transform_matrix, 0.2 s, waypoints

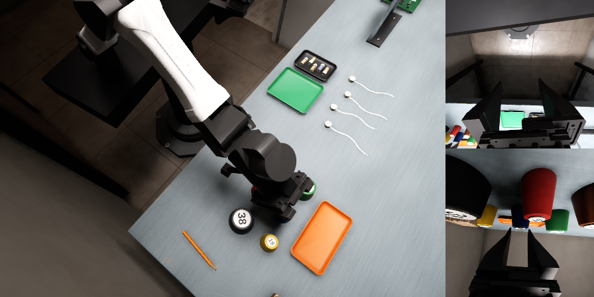R 655 -409 53, 79 -9 -61, 12 99 0, 34. L 265 -10 107, 3 -2 -100, 2 100 -2, 75. Camera 605 -557 611, -23 33 -92, 86 52 -3
right matrix: -0.604 0.117 0.789 0.655 0.075 0.993 -0.090 -0.409 -0.794 0.005 -0.608 0.053; gripper: 0.034
left matrix: -0.999 0.015 0.034 0.265 0.015 1.000 -0.020 -0.010 -0.034 -0.020 -0.999 0.107; gripper: 0.075

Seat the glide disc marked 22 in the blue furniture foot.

right matrix: -0.609 0.118 0.784 0.635 0.075 0.993 -0.091 -0.405 -0.789 0.003 -0.614 0.078
left matrix: -0.999 0.016 0.034 0.265 0.015 1.000 -0.020 -0.010 -0.034 -0.020 -0.999 0.107
